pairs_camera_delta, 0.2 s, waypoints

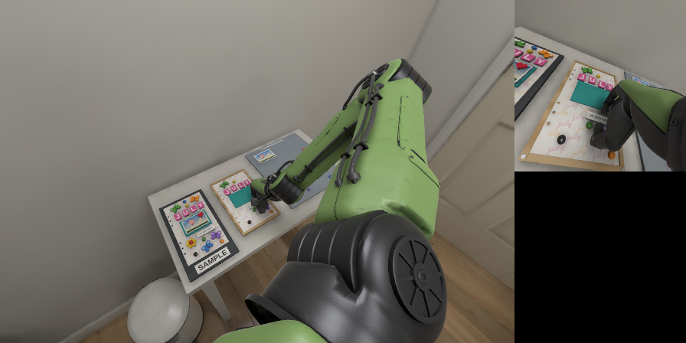R -2 110 732, -13 72 68, -35 -68 65, 12, tips 17 28 106, 17 66 108, 7 43 74, -10 40 66. Base. Head -51 48. Camera 624, 0 -67 -75

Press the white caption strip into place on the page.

position x=+0 y=-4 z=-4 rotation rx=+1.5 ry=+0.5 rz=+0.6 grip=+1 thumb thumb_x=+0 thumb_y=+0 thumb_z=+0 index index_x=+0 index_y=+0 index_z=+0 middle middle_x=+0 middle_y=+0 middle_z=+0 ring ring_x=+0 ring_y=+0 ring_z=+0 | base forward=+0 left=+0 turn_left=+0.0 | head pan=+0.1 tilt=+0.0
